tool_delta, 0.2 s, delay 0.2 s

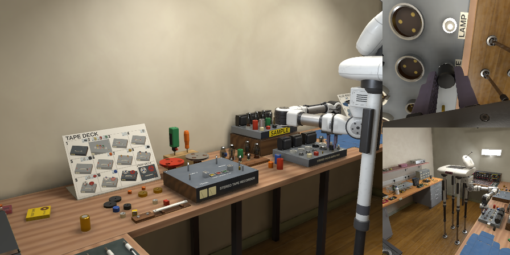R 780 528 1887, 0 100 0, 77 0 -64, 24. Base. Camera 610, -1 21 98, 100 3 0

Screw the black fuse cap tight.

R500500500500500593494 B500500500
